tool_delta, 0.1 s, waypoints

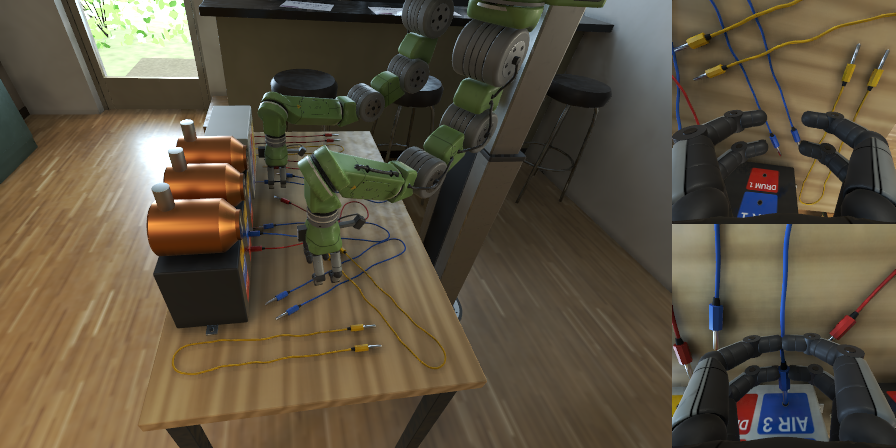R -150 649 922, -2 100 0, 14 0 -99, 0, tips 18 -7 130, 18 5 130, -18 11 129, -18 -12 129. L 2 575 501, 1 100 0, 29 0 -96, 34, tips 18 25 131, 18 -25 131, -18 -25 131, -18 25 131. Base. Camera 672, 4 66 75, 100 -6 0

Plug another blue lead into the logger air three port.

R496501500500500501500t500519483i500470472m500472477r500528477 L500499500501499501501t500501500i500500500m500499500r500501500 B500500500
